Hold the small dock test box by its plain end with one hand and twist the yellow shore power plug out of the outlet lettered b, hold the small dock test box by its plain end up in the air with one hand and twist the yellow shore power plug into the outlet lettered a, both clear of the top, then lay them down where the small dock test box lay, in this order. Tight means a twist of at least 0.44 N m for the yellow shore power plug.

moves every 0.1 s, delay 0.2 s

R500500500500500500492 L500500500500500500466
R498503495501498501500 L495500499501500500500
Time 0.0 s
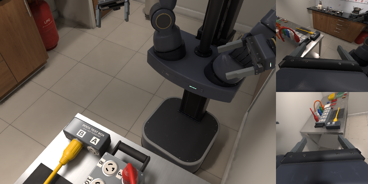C550 R473634445501542409406531513110e539569502 L562625378407537503503502600110e651582443

R495508486504494504500 L488501498503501499500
R491514478507490506500 L479502496505502498500
R489518472508488507500 L472503494507502497500
R487520470508488508500 L468503493508502497500
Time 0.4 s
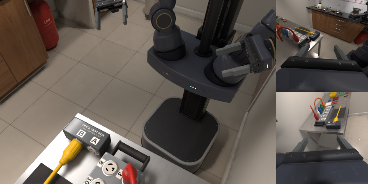C550 R472636441505546411404527509102e536569503 L559625378408538505504499600079e651581441

R487520470509487509500 L466503492508502497500
R487519469509486509500 L464503491509502497500
R487519469509487509500 L462503490509502497500
R488520471509487509500 L463503490508502497500
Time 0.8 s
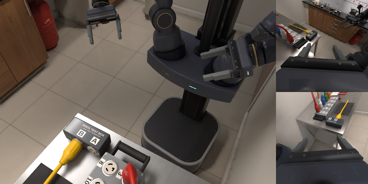C550 R466645428515558420402516492102e519569503 L545627375410542512507486599076e644575426

R488520470509487509500 L464502489508502497500
R487519470509487508500 L464502488508502497500
R487519471509487508500 L465502487508502497500
R487519471509487509500 L465502487507502497500
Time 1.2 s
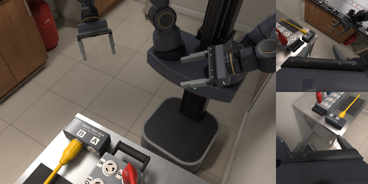C550 R460654415522570433404506474102e500572500 L529628370413544521510473596076e633571409

R487519471509487509500 L466502487507501497500
R487518472509487509500 L467502487507501498500
R487518472509487509500 L467501486507502498500
R486519471509487509500 L466501484506502498500
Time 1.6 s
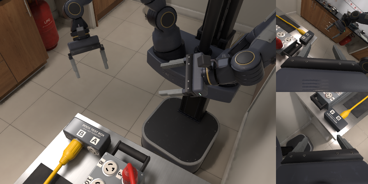C550 R454662402525582448410499455102e483578490 L513629364416546528510462592076e619571395

R486519471509487509500 L466501484506501498500
R486519472509487509500 L467501483506501498500
R486518472509486509500 L468501483506501498500
R486518471509486508500 L468501483506501498500
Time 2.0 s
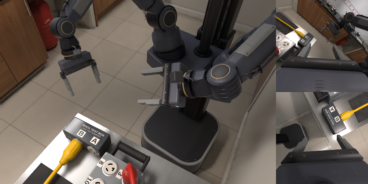C550 R448671390523591465422496438102e472585475 L498630357419546535512453588076e605575384

R486518471509487508500e490529456 L468501483506501498500
R486518471509487509500 L469501483506501498500
R486518471509487509500 L472501485505501499500
R487516474508488508500 L477501488504501499500
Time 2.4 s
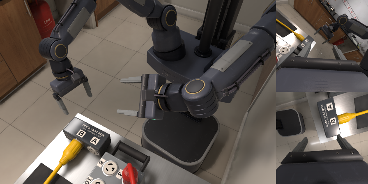C550 R441679377517597482436497423102e467596456 L484631349421546541511445583076e590582375

R489513480506490507500 L483500491503501499500
R494507488504494505500 L490499496
R498502495 L496499499
hold
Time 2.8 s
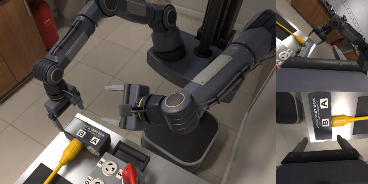C550 R435685367509600495450500413102e467609438 L474631344423545546512440579076e578591369

L501499501
hold
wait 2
R502499502 L502498501
hold
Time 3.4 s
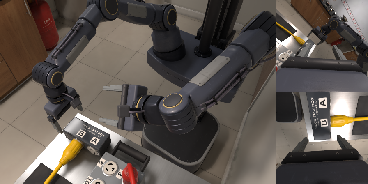C550 R435686366508600496451500413102e468611436 L473631344423545545512440579076e577592369

hold
R501499501
hold
R501501500
R502508500
R502518500
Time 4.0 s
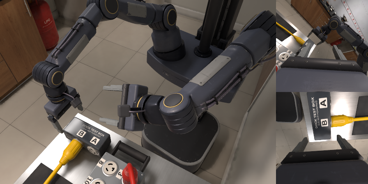C550 R435686366508600496451500413102e468610436 L474631344423545545512440579076e577592369

R502529501
R502535500
R503534500
R503526500
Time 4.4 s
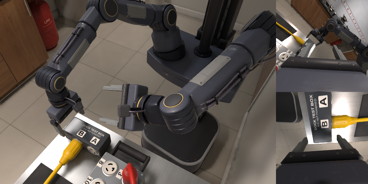C550 R436693366508600496451500413102e467613435 L474631344423545545512440579076e577592369

R502519500
R502514501
R501508501
hold
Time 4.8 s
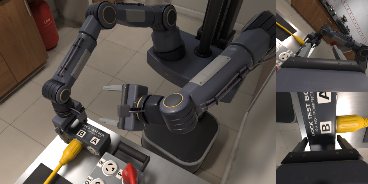C550 R436705366508600496451501413102e466618433 L474631344423545545512440579076e577592369

hold
R501498500500500500460
R501499500500500500460
R502499501500500500460
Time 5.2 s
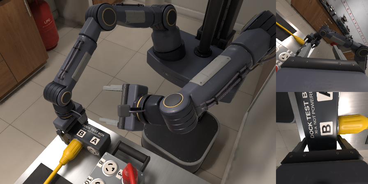C550 R436708366508600496451500413102e466619433 L474631344423545545512440579076e577592369

R501499501500500500460
R501499501499500500460
R501499501500500500460
R501499501500500500490
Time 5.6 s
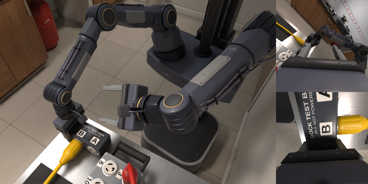C550 R436707366508600496450501413075e466619433 L474631344423545545512440579076e577592369

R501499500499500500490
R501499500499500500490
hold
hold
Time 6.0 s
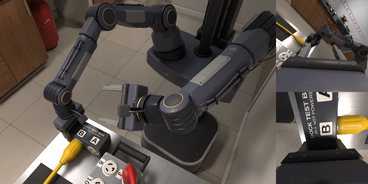C550 R437707366508600496450500413075e466619433 L474631344423545545512440579076e577592369

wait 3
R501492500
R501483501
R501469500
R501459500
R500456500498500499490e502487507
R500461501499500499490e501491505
